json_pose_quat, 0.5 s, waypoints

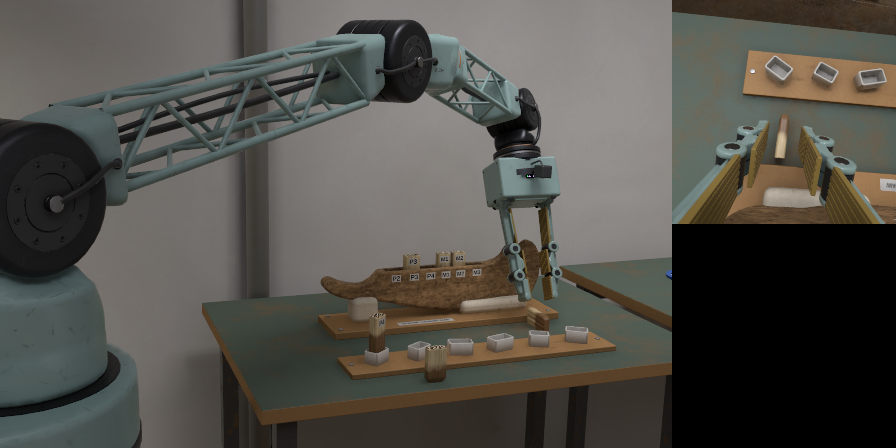R 905 520 77, -2 -42 -91, -100 5 0, 40. Base. Camera 88 -853 516, 29 93 -20, 96 -30 1
{"arm": {"position": [0.905, 0.520, 0.077], "rotation": [0.154, 0.675, -0.706, 0.148], "gripper": 0.040}, "base": [0.000, 0.000, 0.000]}

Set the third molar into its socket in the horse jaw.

{"arm": {"position": [0.905, 0.508, 0.033]}}
